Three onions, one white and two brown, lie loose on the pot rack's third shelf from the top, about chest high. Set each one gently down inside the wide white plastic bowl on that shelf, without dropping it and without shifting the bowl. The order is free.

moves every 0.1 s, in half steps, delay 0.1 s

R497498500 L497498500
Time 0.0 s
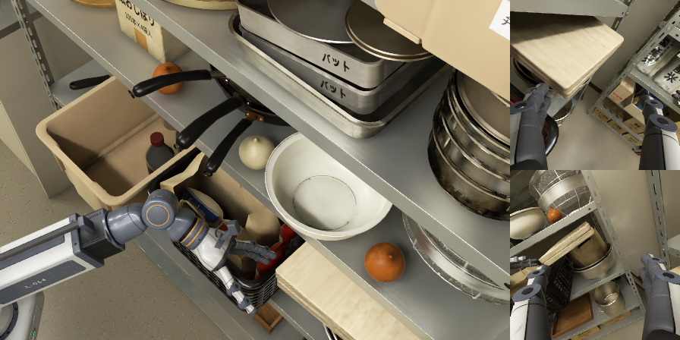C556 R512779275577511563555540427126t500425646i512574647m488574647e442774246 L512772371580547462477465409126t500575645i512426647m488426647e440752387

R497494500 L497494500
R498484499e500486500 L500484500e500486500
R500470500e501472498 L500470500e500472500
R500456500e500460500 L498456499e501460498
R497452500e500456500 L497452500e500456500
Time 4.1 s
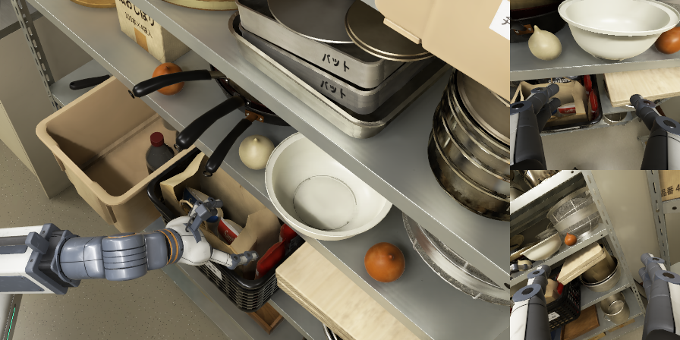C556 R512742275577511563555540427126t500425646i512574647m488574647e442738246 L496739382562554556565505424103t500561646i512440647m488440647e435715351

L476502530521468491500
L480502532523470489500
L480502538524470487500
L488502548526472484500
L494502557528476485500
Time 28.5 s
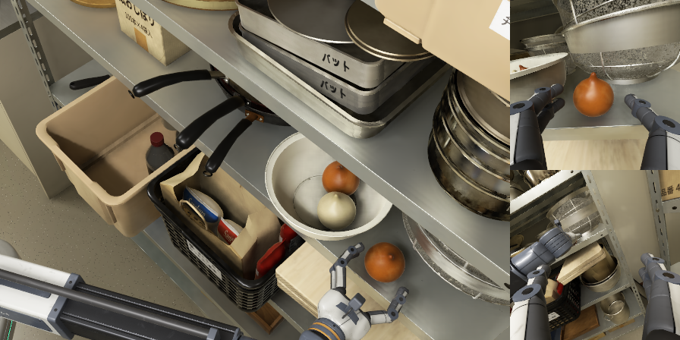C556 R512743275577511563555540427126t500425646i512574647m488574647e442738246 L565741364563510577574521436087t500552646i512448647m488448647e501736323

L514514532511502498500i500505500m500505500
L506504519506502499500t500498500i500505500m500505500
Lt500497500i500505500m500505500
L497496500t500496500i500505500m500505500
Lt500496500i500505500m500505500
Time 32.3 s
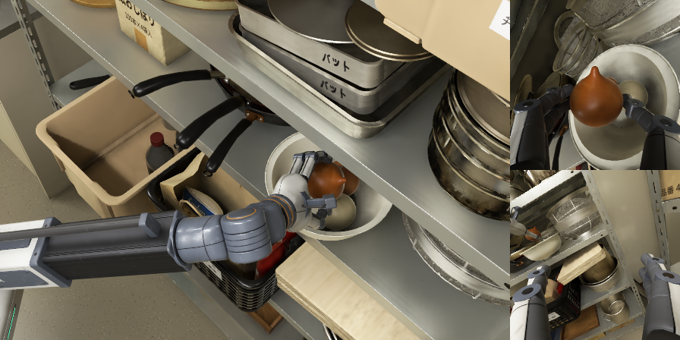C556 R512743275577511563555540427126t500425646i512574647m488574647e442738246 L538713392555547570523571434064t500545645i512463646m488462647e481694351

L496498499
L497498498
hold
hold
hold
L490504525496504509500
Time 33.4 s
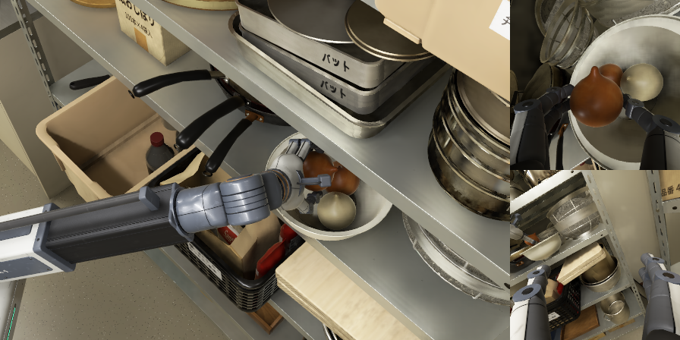C556 R512743275577511563555540427126t500425646i512574647m488574647e442738246 L534720404549564559509564424064t500545645i512463646m488462647e481691368

L492536514466498513500
L495536504467496508500
L497534498472496505500
L496528495478496504500
L497524493483498503500
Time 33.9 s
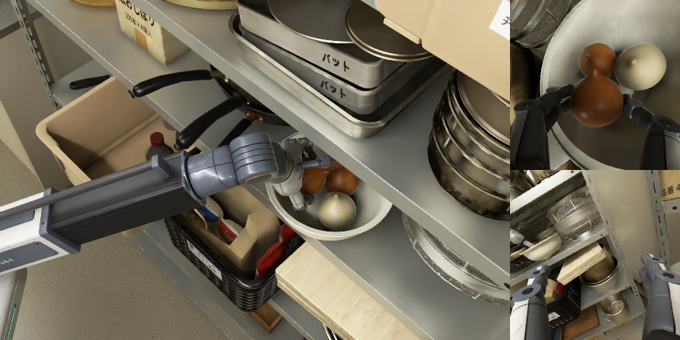C556 R512743275577511563555540427126t500425646i512574647m488574647e442738246 L532730406542582539507541409064t500545645i512463646m488462647e484691379

L497518493486498502500
L498512496489498502500
L498508499492498501500
L498506499493498500500
L497504498
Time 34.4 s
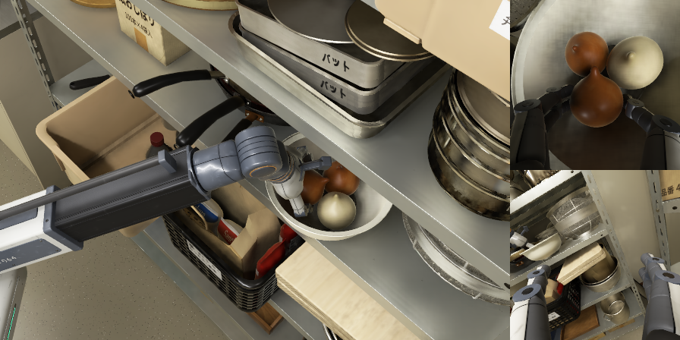C556 R512743275577511563555540427126t500425646i512574647m488574647e442738246 L533735405540586531508531405064t500545645i512463646m488462647e485692382

L496500499497500500500
hold
L497496500
hold
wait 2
L498496499
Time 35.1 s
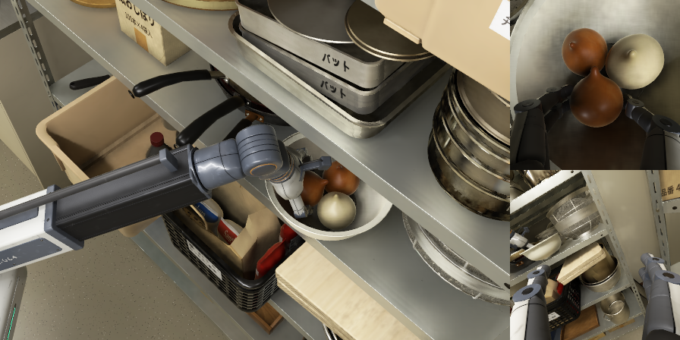C556 R512743275577511563555540427126t500425646i512574647m488574647e442738246 L532736404539587530508529405064t500545645i512463646m488462647e485693382

L500494500
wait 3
Lt500491499i500506499m500507499
L496494499t500499500i500501500m500501500
Lt500502500i500498500m500498500
L497494500t500503500i500497500m500497500
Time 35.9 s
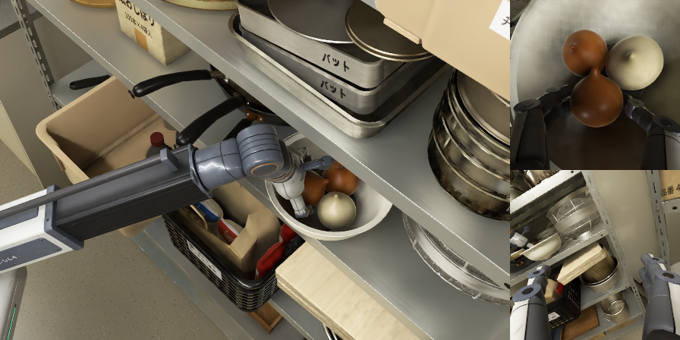C556 R512743275577511563555540427126t500425646i512574647m488574647e442738246 L533736404540587530508529405066t500546645i512463646m488462647e485692382

Lt500503500i500496500m500496500
Lt500503500i500496500m500496500
hold
L498494499503500500500t500501500
L500484500508502496500t500498500i500495500m500497500
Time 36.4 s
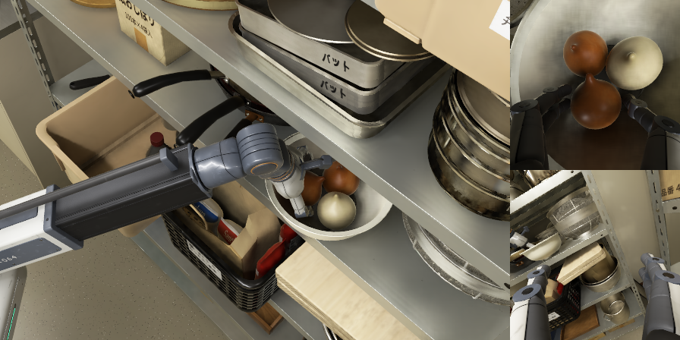C556 R512743275577511563555540427126t500425646i512574647m488574647e442738246 L533735404540587530508529405075t500550645i512458646m488457647e485692382

L501476498512504494500i500496500
L502472501512506494500
L502472501512506494500
L502472501515504493500t500499500
L500470500517504493500
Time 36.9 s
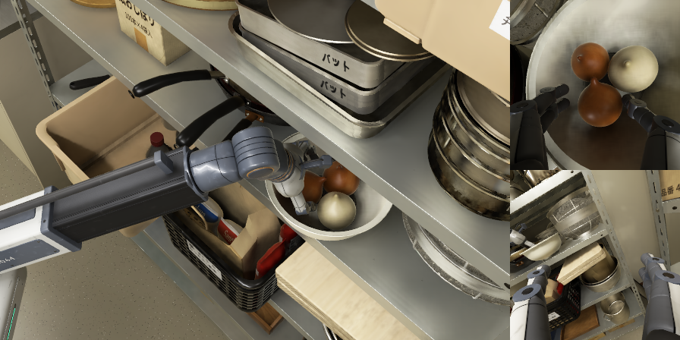C556 R512743275577511563555540427126t500425646i512574647m488574647e442738246 L534730405545582537506538408076t500548645i512455646m488455647e483690378

L500468497517506493500
L496466495519508491500
L491462489523510489500
L481456479524512487500
L465450463518514488500
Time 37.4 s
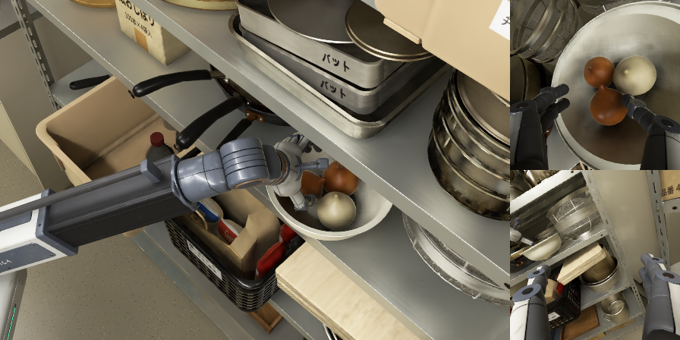C556 R512743275577511563555540427126t500425646i512574647m488574647e442738246 L534721403554570547503554416076t500548645i512455646m488454647e476689371

L452448453506512492500
L446450449486508495500
L444458450470504498500
L445470456463500500500
L445480460463498500500
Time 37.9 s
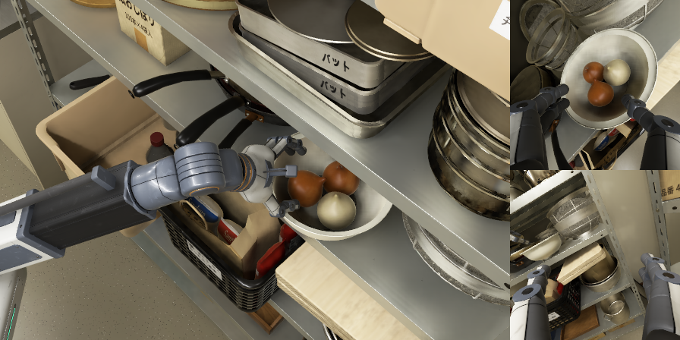C556 R512743275577511563555540427126t500425646i512574647m488574647e442738246 L522709391561570537500547412076t500548645i512455646m488454647e462679367

L442488461462498498500
L441494462464496496500
L441500465466496496500
L448500470469496495500
L459502475475498497500
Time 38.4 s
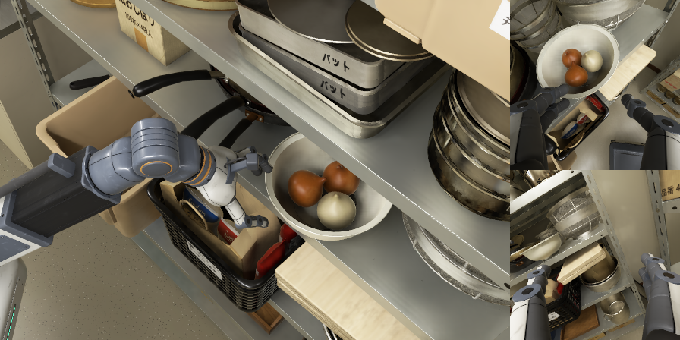C556 R512743275577511563555540427126t500425646i512574647m488574647e442738246 L507708380563576515504517401076t500548645i512455646m488454647e448677369

L473500483484498498500
L486500492
L496498499497500500500
hold
hold
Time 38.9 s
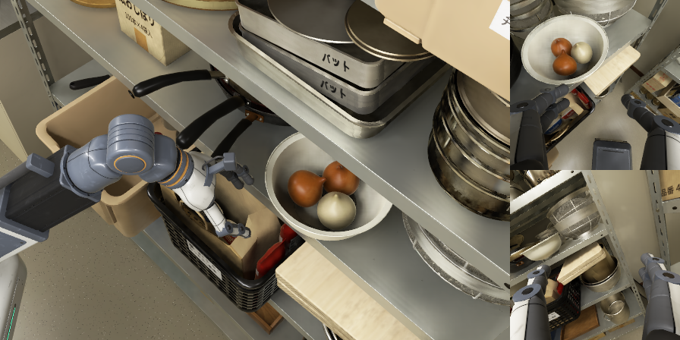C556 R512743275577511563555540427126t500425646i512574647m488574647e442738246 L503708377563577508505506400076t500548645i512455646m488454647e444677370

hold
hold
hold
hold
hold
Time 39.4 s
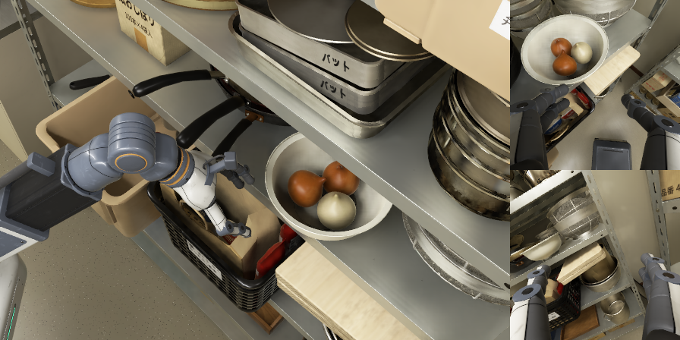C556 R512743275577511563555540427126t500425646i512574647m488574647e442738246 L503708377563577508505506400076t500548645i512455646m488454647e444677370

hold
hold
hold
hold
hold
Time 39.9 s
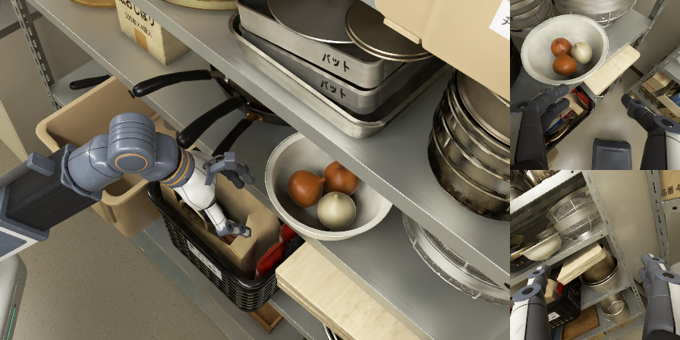C556 R512743275577511563555540427126t500425646i512574647m488574647e442738246 L503708377563577508505507400076t500548645i512455646m488454647e444677370

done
